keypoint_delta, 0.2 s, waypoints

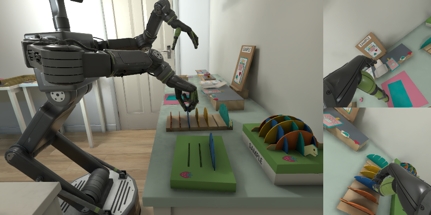R 84 242 678, 8 100 -1, 99 -8 -6, 0, tips 15 40 124, 23 53 124, 6 53 125, -9 41 61, -21 40 55. L 117 26 1013, 0 100 0, -100 0 7, 96, tips 15 12 123, 21 -106 124, 4 -106 125, -13 -107 122, -28 -104 102. Camera 312, -2 33 95, 100 7 0

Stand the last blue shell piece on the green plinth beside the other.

R499484493500499500500499500t502513495i499494498m499493496r499501497l500500499 L500500500
